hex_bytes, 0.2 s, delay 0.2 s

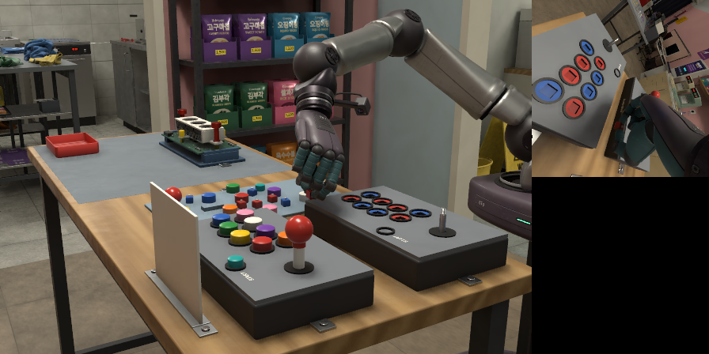R 64 299 921, -35 93 -13, 36 1 -93, 3, tips 17 33 106, 19 59 108, 6 44 70, -10 41 63, -22 39 57. Camera 363, 0 28 96, 100 1 0

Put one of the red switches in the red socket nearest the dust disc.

95E96979B7D980979BFA08008008008008008008007FF80C8017FE80D800800800
